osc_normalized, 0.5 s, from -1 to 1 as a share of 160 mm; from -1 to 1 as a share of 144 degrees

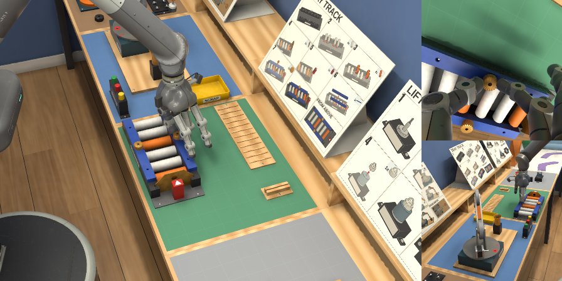R 607 38 79, 4 -5 -100, 63 -77 6, 20, tips 0 -25 176, 30 95 177, 0 18 178, -30 94 176. Base. Camera 610 -1245 1238, 5 73 -68, 100 -6 1

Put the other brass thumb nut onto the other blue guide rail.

[-0.013, 0.000, -0.003, -0.002, 0.001, -0.423, 0.94, 0.000, 0.000, 0.000, 0.000, 0.000, 0.000, 0.000, 0.000, 0.000, 0.000, 0.000, 0.000, 0.000, 0.000, 0.000]
